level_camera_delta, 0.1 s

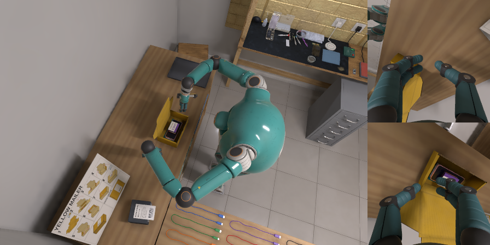R 38 1356 839, -12 99 -9, 15 -7 -99, 30, tips 0 -25 145, 12 22 147, -12 23 146. L -130 1341 494, 2 98 20, -98 6 -21, 23, tips 0 21 145, 12 -20 146, -12 -20 146. Base. Camera 1510, 3 88 47, 100 -4 0

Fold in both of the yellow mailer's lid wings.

R504494527499481504491t500507499i500494499m500495499 L489498526505519502503t500502501i500499500m500499500 B500500500
